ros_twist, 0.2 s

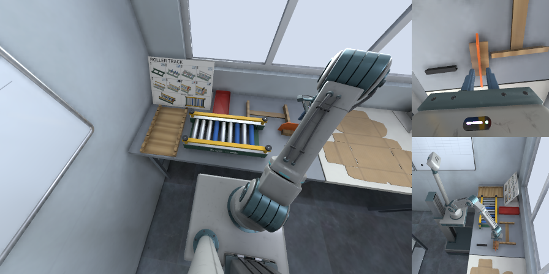R 547 -309 119, 0 0 -100, 100 -5 0, 25. Base. Camera -9 159 733, 52 7 -85, 14 -99 0

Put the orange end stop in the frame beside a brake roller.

twist: {linear: {x: 0.000, y: -0.001, z: -0.015}, angular: {x: 0.00, y: 0.00, z: 0.00}}
gripper: {position: 0.025}
cmd_vel: {linear: {x: 0.000, y: 0.000}, angular: {z: 0.00}}
